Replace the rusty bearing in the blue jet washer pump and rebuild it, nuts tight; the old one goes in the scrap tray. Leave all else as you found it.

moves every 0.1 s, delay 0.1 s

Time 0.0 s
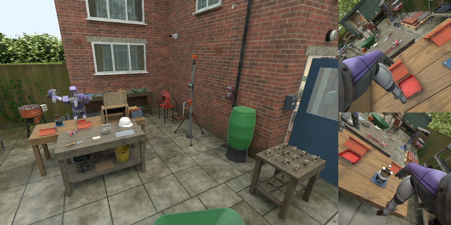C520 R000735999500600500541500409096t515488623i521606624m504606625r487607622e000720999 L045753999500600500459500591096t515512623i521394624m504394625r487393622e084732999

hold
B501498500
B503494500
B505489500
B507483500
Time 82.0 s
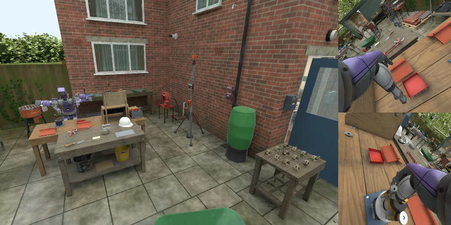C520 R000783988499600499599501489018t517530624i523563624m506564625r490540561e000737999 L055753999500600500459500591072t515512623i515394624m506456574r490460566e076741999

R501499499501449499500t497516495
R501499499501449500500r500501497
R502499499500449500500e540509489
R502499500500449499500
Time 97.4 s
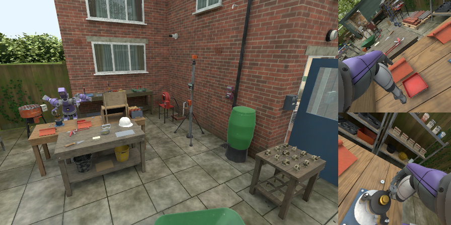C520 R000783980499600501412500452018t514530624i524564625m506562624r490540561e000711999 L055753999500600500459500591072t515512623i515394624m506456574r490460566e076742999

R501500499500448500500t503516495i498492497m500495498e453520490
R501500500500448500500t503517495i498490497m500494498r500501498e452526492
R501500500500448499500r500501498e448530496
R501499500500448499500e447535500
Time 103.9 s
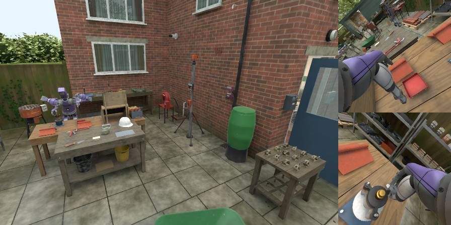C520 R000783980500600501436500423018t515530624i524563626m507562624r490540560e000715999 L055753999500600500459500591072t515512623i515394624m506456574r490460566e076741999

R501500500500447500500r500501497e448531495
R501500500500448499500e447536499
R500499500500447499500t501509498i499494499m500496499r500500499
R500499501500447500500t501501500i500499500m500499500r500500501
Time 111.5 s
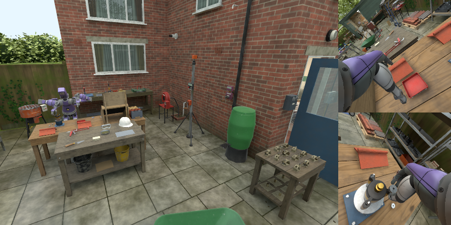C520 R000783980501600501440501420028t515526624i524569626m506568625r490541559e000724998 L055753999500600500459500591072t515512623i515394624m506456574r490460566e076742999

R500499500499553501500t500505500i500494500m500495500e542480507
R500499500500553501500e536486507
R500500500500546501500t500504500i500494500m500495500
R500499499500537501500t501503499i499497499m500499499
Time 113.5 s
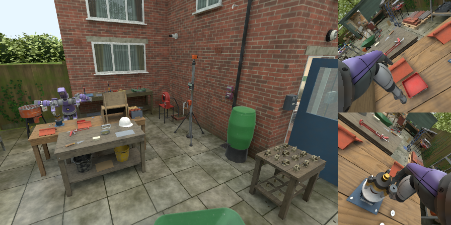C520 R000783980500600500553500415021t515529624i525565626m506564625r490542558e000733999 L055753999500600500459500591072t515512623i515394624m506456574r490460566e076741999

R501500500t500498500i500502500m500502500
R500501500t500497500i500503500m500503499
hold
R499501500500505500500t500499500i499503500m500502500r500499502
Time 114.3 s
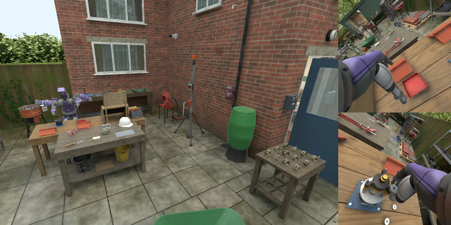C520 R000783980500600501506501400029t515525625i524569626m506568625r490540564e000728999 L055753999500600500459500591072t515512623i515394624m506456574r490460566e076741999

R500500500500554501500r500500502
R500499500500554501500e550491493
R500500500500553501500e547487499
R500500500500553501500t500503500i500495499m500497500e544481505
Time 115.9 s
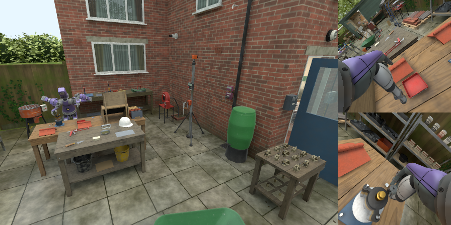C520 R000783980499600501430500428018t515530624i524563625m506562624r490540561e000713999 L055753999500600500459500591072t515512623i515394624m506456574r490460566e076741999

R500500500500448500500e450525493
R500499501500447500500r500501497e447531496
R500499501500448499500e446536500
R500499500500447499500t500508498i499495498m500497499r500500499
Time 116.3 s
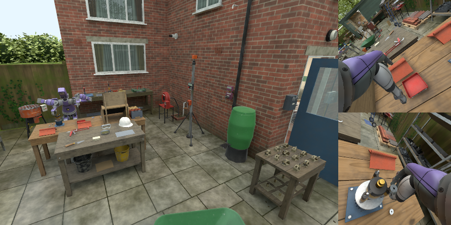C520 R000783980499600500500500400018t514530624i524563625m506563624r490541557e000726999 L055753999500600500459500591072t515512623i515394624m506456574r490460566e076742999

R500499501500447500500t501500500i500499500m500499500r500499502
R500499501500471500500t501499500i500501500m500501500r500499502
R500500500501511499500t500498500i500501500m500501500
R501501500501542499500t499498500i500501500m500502500e535482490
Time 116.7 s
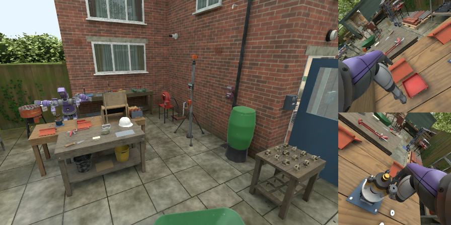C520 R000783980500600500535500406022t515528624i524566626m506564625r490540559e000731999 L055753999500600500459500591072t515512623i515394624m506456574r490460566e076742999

R501500500500552500500t500497500i500502500m500502500
R500499500500553501500m500502499
R499500500500554501500t500499500i500503500r500500501e551490491
R500501500500553501500t500499500m500502500r500500503e548489496
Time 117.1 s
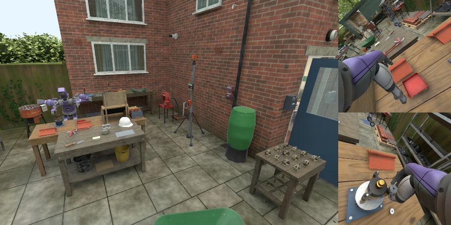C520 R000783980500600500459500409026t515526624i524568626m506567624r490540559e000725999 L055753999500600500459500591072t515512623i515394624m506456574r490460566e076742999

R500501501500553501500r500500505e545483502
R500500501500553501500t500504500i500493499m501498501r500500506e541482506
R500499500500553501500i500493500m501497501e537483508
R501500499500547500500i500494500m501496501
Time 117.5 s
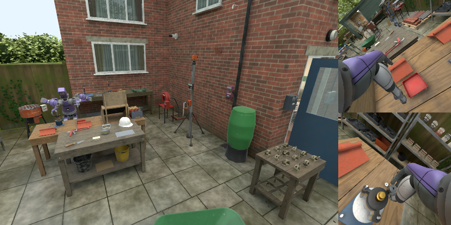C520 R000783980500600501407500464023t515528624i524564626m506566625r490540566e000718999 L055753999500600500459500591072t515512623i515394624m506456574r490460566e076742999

R500499499499538500500t500498500i499500500m500495500
R499501501500531500500t501502500i499496499m500499500e515496504
R500501501501525500500t502509498i499494498m499497498r500500498e523474518
R501499500500498500500t502516496i499491497m499496497r500500497e515470520
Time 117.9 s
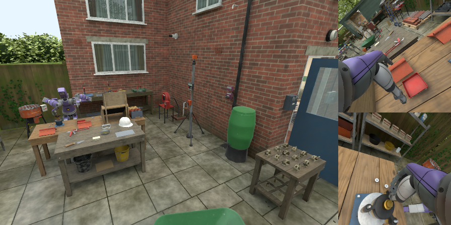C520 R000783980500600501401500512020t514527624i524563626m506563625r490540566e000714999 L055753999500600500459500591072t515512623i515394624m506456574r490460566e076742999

R500498499499468500500t502517495i499491497m500494497e495480511
R499499500500451500500t502513496m500495498r500500497e475496498
R499499500501448500500t501514496i498489497m500495498r500500497e465506492
R500499500500446500500t501516496m500495498e459510491
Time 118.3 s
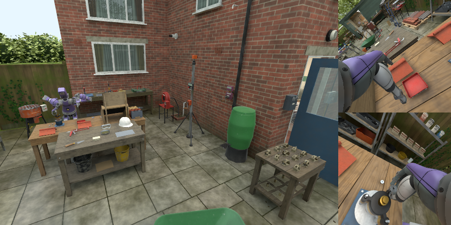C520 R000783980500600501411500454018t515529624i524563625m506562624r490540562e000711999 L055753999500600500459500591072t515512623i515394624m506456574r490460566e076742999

R500499500500446499500r500500497e455514492
R500500500500448499500e452521492
R500500500500448500500e449527494
R501500501500447500500r500501498e447536496
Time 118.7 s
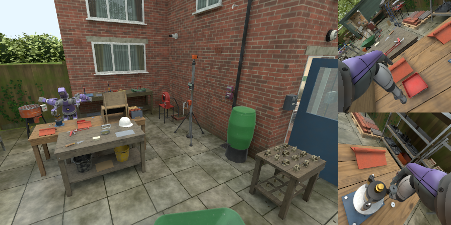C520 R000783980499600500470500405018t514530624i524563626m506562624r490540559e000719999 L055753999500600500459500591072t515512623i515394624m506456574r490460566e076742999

R500499501500448500500t501512496i499491497m500495498
R500499500500448500500t501504499i499496499m500498499r500500499
R500500501500450500500t501499500i500501500m500499500r500499501
R500499501500467499500t501499500m500501500
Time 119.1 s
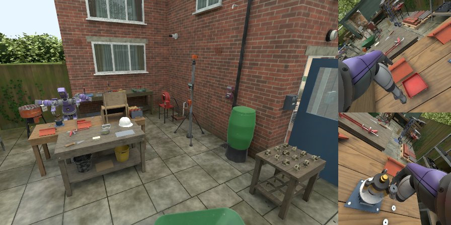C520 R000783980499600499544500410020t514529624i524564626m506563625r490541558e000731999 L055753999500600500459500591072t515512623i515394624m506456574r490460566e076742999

R500499500500487499500t500498500i500501500m500501500
R501500500t500497500i500501500m500502500
Rt500496500i500504500m500504500
Rt500497500i500503500
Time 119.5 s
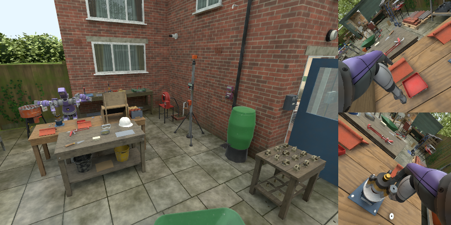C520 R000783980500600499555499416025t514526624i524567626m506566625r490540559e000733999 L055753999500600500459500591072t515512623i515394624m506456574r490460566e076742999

R500501500501503500500t500499500i500502500r500500501
R500501500501520500500i500501499r500500504
R500500500500540501500r500500505e532485488
R501500500500551501500r500500505
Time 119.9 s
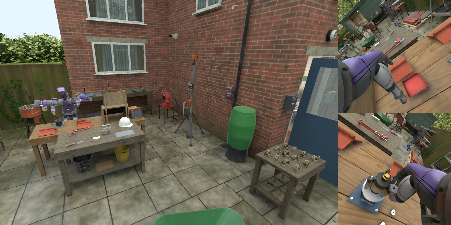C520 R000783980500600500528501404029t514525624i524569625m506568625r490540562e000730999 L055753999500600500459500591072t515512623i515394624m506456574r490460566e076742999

R501500500500553500500t501500500e550482488
R500500500500553500500r500500502
R500499500499553501500e549490493
R500500500500554501500r500500501e549487498
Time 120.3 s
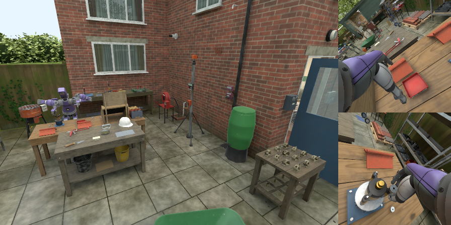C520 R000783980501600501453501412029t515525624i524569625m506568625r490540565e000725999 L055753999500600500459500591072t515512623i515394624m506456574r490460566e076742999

R500500500500553501500t500502500i499498500m500499500e545480505
R500499500500554501500t500504500i499496500m500496500e541480508
R500499500500553501500t500504500i500496500e534489506
R500499500499543501500t500504500i500496500m500496500
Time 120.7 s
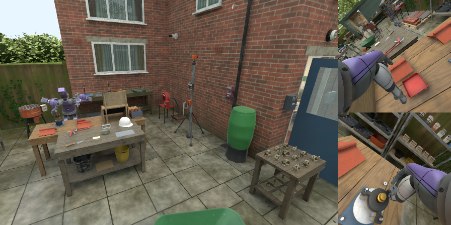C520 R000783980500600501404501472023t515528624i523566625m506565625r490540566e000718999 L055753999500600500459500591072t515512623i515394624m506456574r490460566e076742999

R500500500500534501500t500499500i500496500m500496500
R500501500500529500500i500495500m500496500e519485510
Rt501506498i500498499m500499499e521468521
R500498500499485499500t501514496i499497498m500497498r500500497
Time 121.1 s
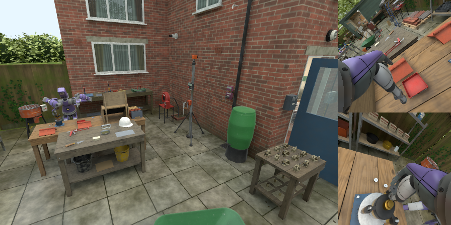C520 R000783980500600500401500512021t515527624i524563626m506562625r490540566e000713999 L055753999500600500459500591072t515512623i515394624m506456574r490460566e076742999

R500499500500459500500t502519495i499495498m500494497
R499499500501449500500t501516496i499493498r500500497e472498497
R499499500500448500500r500500497e463508491
R499499500500446500500t500515496i499492498e457515489
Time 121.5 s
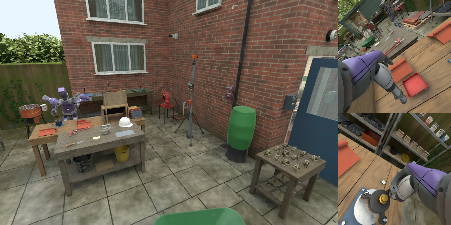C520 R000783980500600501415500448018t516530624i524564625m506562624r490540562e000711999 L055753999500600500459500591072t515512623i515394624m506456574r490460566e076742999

R500499500500446500500r500500497e453518491
R500499500500448499500r500501497e450523493
R500499500500448499500e447530495
R500500500500447499500e445537498
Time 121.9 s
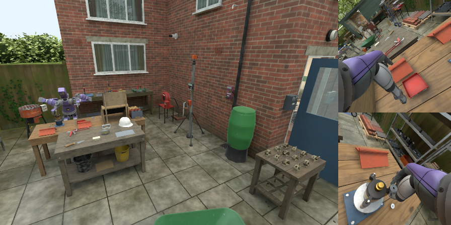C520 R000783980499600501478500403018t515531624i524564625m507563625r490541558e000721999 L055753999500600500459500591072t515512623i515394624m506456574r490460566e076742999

R500500500500448500500t500508498i499495499m500495499r500500499
R500499500500448500500t500501500i500499500m500499500r500500501
R500499500500463500500t500499500i500501500m500501500
R500500501500503499500t501499500i500502500m500501500
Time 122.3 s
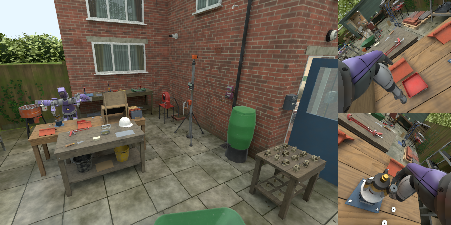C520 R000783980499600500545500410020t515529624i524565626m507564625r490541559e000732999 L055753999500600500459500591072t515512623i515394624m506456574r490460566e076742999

R501500501500537500500t500498500i500502500m500502500e532486490
R501500500500551500500t500498500i500502500m500502500
R500500499500553500500t500497500i500502500m500502499e551484489
R500500500500554501500m500502499
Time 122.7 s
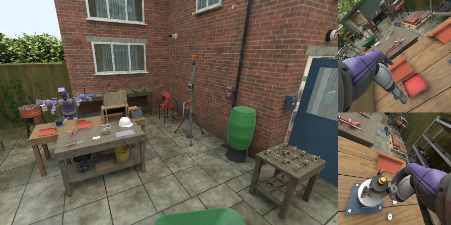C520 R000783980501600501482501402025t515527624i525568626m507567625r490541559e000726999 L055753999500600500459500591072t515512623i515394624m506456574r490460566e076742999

R500500500500553501500r500499503e550486496
R500501500500554501500t500499500r500499505e547484501
R499499500500553502500t500505500i499494500m500496501r500499506e542483505
R499499500500553501500e538484507
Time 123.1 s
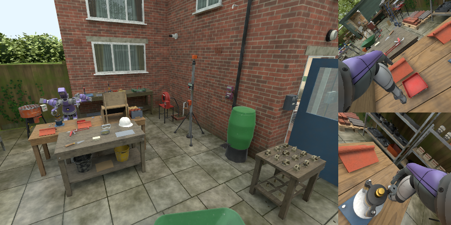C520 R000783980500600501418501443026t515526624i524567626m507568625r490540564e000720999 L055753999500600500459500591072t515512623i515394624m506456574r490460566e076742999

R500499500499550501500i499494500m500496500
R500500500499539501500t500501499i500498499m500499499
R500501500501532500500t502508498i499495498m500497498r500501499e515498503
R500501500501527500500t503513497i499493498m499495498r500500497e522476516
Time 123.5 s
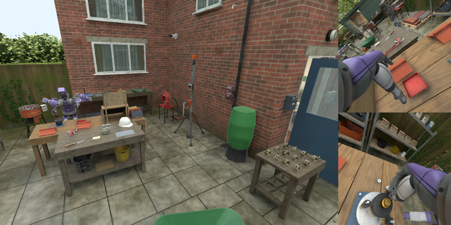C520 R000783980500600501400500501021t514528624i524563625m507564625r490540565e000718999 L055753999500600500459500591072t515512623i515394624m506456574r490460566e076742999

R500499500499505500500t503511498i499495499m499497499e518468521
R499499499499473500500t503512497i499494498m500497499r500500497
R499500499500453500500i499493498r500500497e478495500
R499500499501447500500t502512497i499492498m500496499e467504493
